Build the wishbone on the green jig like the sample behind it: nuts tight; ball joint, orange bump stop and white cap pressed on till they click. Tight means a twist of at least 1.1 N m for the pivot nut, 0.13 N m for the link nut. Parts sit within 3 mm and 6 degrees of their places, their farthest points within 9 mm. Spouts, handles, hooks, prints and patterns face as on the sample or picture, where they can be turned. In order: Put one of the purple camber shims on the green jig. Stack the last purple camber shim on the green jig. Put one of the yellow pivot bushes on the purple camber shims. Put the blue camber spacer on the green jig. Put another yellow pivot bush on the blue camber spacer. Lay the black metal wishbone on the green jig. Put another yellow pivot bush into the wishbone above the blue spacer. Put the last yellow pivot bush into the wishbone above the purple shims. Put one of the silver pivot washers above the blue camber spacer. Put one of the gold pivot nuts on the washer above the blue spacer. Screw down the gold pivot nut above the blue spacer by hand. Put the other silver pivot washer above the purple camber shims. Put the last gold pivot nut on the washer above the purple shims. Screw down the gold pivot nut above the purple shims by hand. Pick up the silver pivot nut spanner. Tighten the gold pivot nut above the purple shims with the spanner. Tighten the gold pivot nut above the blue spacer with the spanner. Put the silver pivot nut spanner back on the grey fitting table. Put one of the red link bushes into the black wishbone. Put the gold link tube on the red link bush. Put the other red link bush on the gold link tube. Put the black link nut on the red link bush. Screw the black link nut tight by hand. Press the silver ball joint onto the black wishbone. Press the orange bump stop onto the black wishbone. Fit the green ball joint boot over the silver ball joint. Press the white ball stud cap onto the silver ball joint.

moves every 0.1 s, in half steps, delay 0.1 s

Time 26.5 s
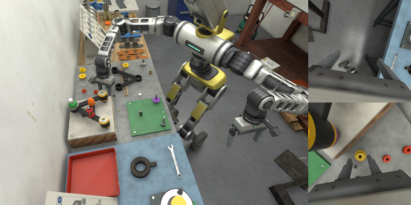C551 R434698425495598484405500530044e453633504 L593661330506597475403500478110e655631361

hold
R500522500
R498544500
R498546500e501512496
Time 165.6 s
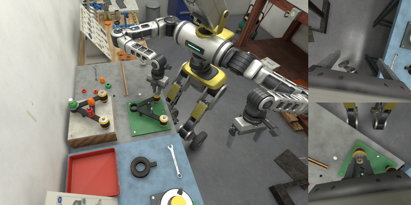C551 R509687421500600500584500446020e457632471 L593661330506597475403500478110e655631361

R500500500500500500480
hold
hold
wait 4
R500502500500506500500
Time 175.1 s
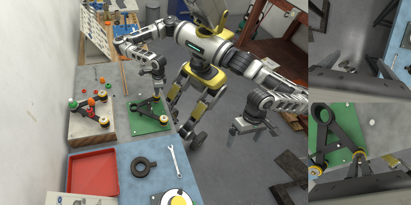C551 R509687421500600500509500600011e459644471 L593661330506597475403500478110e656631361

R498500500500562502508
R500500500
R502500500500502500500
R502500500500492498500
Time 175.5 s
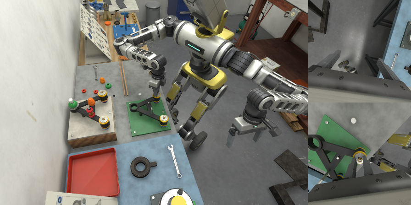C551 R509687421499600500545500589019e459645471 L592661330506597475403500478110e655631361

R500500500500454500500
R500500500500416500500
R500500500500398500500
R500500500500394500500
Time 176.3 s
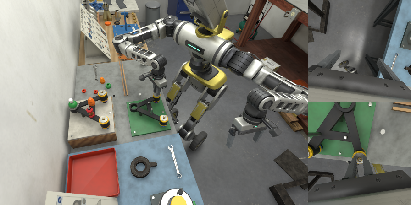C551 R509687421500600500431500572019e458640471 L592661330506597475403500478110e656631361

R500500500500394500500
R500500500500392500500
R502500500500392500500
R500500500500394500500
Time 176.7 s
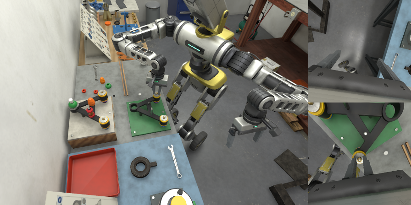C551 R509687421500600500400500499019e457638471 L593661330506597475403500478110e656631361

R500500500500394500500
R500500500500394500500
R500500500500394500500
R500500500500394500500
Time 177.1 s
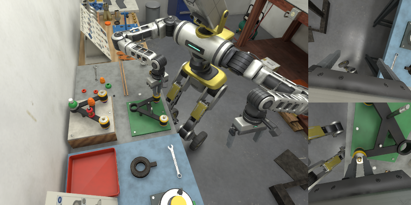C551 R509687421500600500431500428019e457636471 L592661330506597475403500478110e656631361

R500500500500394500500
R500500500500392500500
R500500500502392500500
R500498502502394500500
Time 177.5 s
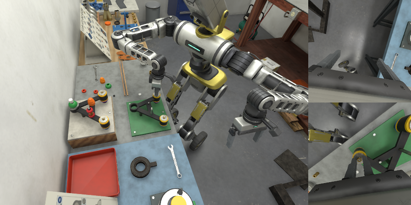C551 R509687421500600500505500400019e457634470 L593661330506597475403500478110e656631361

R500498500500394498500
R500500500500394498500
R500502500500394500500
R500500500500394500500e500488498
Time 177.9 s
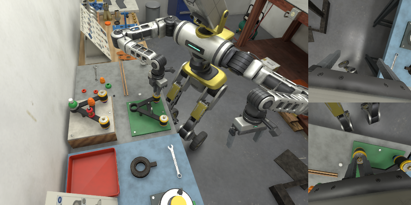C551 R509687421500600500575500434019e457633471 L592661330506597475403500478110e656631361

R500500500500394500500
R498500500500400500500
R500500500500438500500
R500500500500478500500
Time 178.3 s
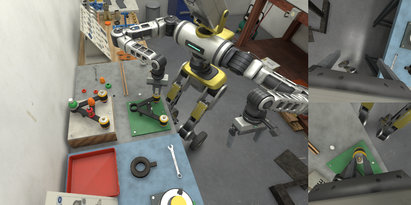C551 R509687421500600500600500502019e457631470 L592661330506597475403500478110e656631361

hold
R500500500500500500481
hold
hold
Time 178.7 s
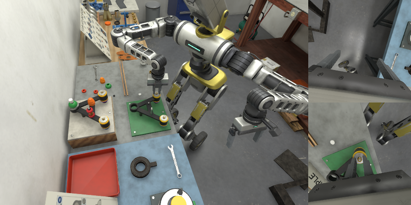C551 R509687421500600500600500506012e457631470 L593661330506597475403500478110e656631361

hold
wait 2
R498500500500546500500
R500500500500590500500
R500500500500606500500
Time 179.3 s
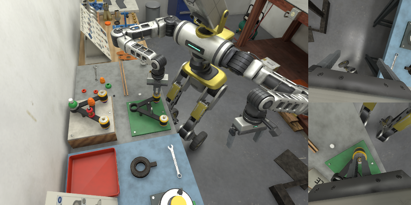C551 R509687421500600500596500473012e457632470 L593661330506597475403500478110e656631361

R500500500500606500500
R500500500500606500500
R500500500500606500500e500500500
R500500500500606500500
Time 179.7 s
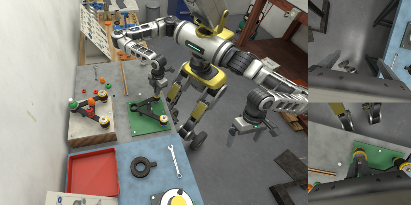C551 R509687421500600500548500412012e457633471 L592661330506597475403500478110e656631361

R500500500500606502500
R500500500500606500500
R500500500500608500500
R500500500500608500500
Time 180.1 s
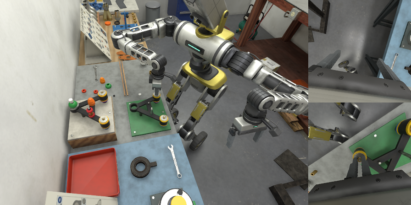C551 R509687421500600500470500405012e457635471 L592661330506597475403500478110e655631361

R500500500500606500500
R500500500500606500500
R500500498500606500500
R500500498500606500500
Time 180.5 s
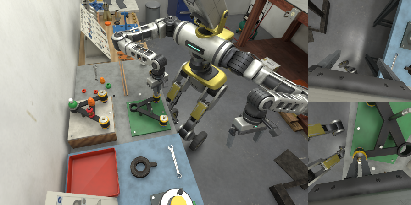C551 R509688421500600500410500456012e457637471 L592661330506597475403500478110e655631361

R500500498500606500500
R500500498500608500500
R500500498500608500500e500506502
R500500498500606500500
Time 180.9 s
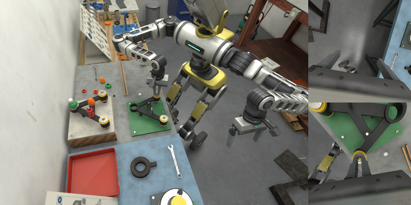C551 R509688421500600501406500534012e458640471 L592660330506597475403500478110e655631361

R500500498500606500500
R498500498498606502500
R498500500498606502500
R498500500500606500500
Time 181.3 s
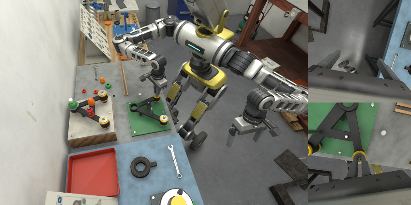C551 R509688421500600500459500591012e458642471 L593661330506597475403500478110e656631361

R498500500500608500500
R498500500500608500500
R498500500500598502510e502506498
R498500500500562502507
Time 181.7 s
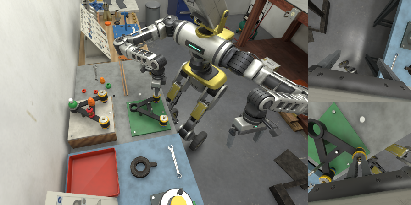C551 R509688421500600500536500593022e459645471 L593661330506597475403500478110e656631361

R500500500
hold
R502500500500492500500
R500500500500456500500
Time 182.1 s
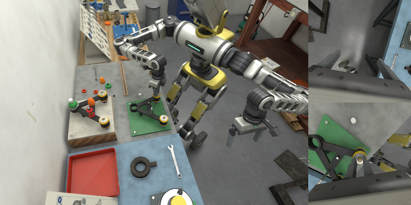C551 R509688421500600500543500590019e459645471 L592661330506597475403500478110e655631361

R500500500500414500500
R500500500500396500500
R500500500500394500500
R500500500502394500500
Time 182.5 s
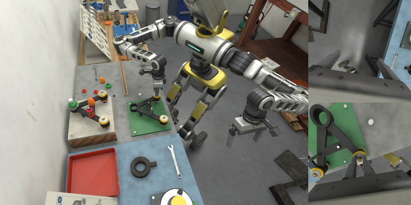C551 R509688421500600500474500596019e458643471 L592661330506597475403500478110e655631361

R500500500502394500500
R502500498500394498500
R502500500500394498500
R500500500500394500500
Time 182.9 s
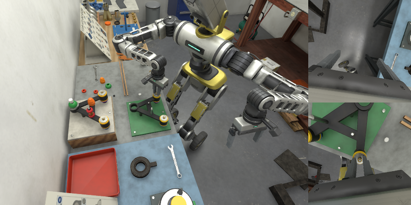C551 R509688420500600500412500548019e458640471 L592661330506597475403500478110e655631361

R500500500500392500500e496484501
R500500500500392500500
R500500500500394500500
R500500500500394498500
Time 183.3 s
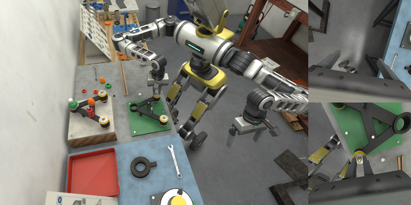C551 R509688420500600501405500470019e457637470 L592661330506597475403500478110e656631361

R500500500500394498500
R500500500500394500500
R500500502500394500500
R500500502500394500500
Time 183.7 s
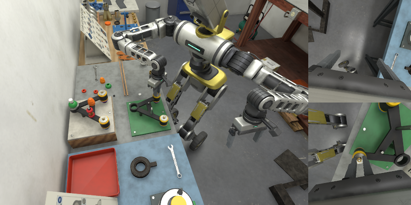C551 R509688421500600500455500410019e457636470 L593661330506597475403500478110e656631361

R500500500500394500500
R500500500500392498500
R500500500500392498500
R500500500500394500500
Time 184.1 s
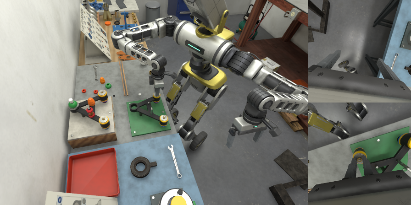C551 R509688421500600500534500406019e457634471 L592661330506597475403500478110e656631361

R500500500500394500500e498482498
R500500500500394500500
R498498500500394500500
R500498500500394500500
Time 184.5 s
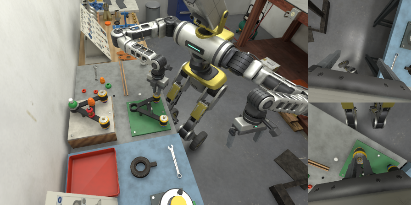C551 R509688421500600500591500459019e457631470 L593661330506597475403500478110e655631361

R500500500500400500500
R500500500500438500500
R500500500500478500500
hold
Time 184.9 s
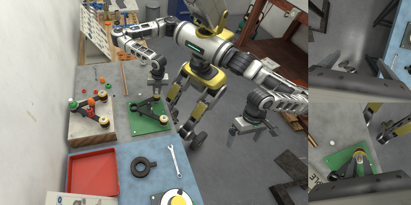C551 R509687421500600500600500506019e457631470 L592661330506597475403500478110e655631361

R500500500500500500481
hold
hold
hold
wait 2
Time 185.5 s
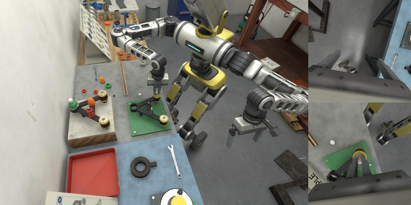C551 R509687421500600500600500506013e457631470 L593661330506597475403500478110e655631361

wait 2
R500500500500546500500
R500500500500590500500
R500500500500604500500
R500500500500606500500
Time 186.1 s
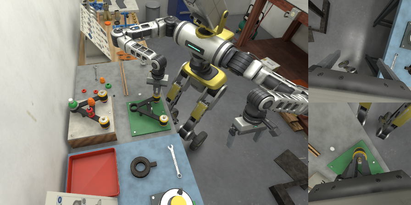C551 R509688421500600500593500464013e457632470 L592661330506597475403500478110e655631361

R500500500500608500500
R500500500500606500500
R500500500500606500500
R500500500500606500500
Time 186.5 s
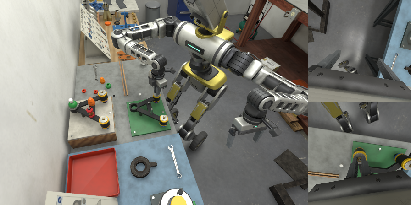C551 R509688421500600500539500408013e457634471 L593661330506597475403500478110e655631361

R500500500500606500500
R500500500500608500500
R500500500500608500500e502504500
R500500500500606500500
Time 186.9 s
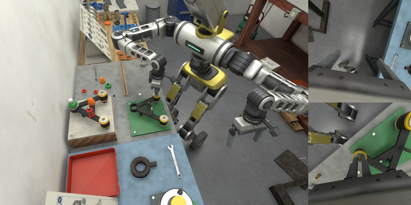C551 R509688421500600500460500408013e457636471 L592661330506597475403500478110e655631361

R500500500500606500500
R500500498500606500500
R500500500500606500500
R500500500500606500500
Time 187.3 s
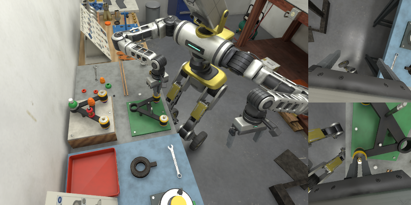C551 R509688421500600500406500465013e457638471 L592661330506597475402500478110e656631361

R500500500500606500500
R500500500500608500500e500504500
R500500500500608500500
R500500500500606500500
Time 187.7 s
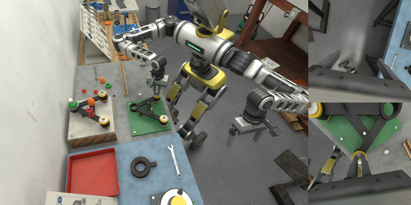C551 R509688421500600500410500544013e458640471 L593661330506597475403500478110e655631361

R500500500500606500500
R500500500500606500500
R500500500500606500500
R500500500500606500500
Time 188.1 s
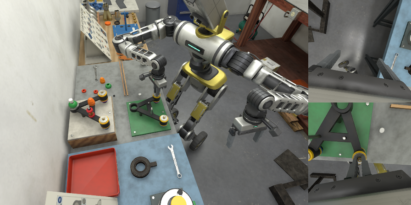C551 R509688421500600500469500595013e458643471 L593661330506597475403500478110e655631361

R500500500500606500500
R498500500500600500510
R498500500500562500507
R500500500500522500500
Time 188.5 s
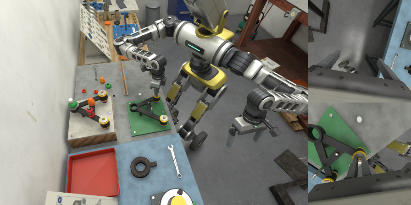C551 R509688421500600500541500591023e459645471 L593661330506597475403500478110e655631361

hold
R500502500500492500500
R500502500500454500500
R500500500500416500500
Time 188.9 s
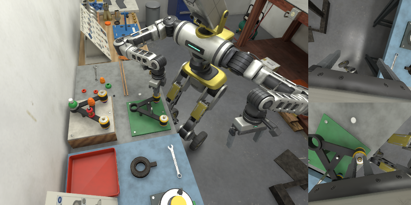C551 R509688421500600500539500592020e459645471 L592661330506597475403500478110e655631361

R500500500500398500500
R500500498500394500500
R500500500500392500500e496478499
R500500500500392500500
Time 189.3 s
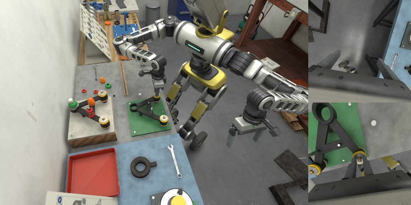C551 R509688420500600500464500593020e458642471 L592661330506597475403500478110e655631361

R500498500500394500500
R500500500500394500500
R502500500500394500500
R502500500500394500500
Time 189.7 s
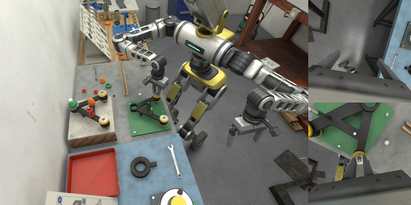C551 R509688420500600500408500539020e458639471 L592661330506597475403500478110e655631361

R500500500500394500500
R500500500500392500500
R500500500500392500500
R500500500500394500500
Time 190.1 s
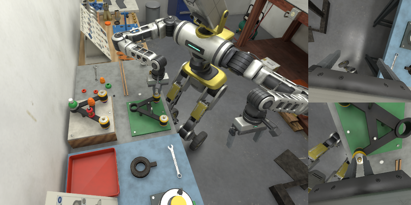C551 R509688420500600500408500460020e457637471 L592661330506597475403500478110e655631361

R500500500500394500500
R500500500500394500500
R500500500500394500500
R500500502502394500500
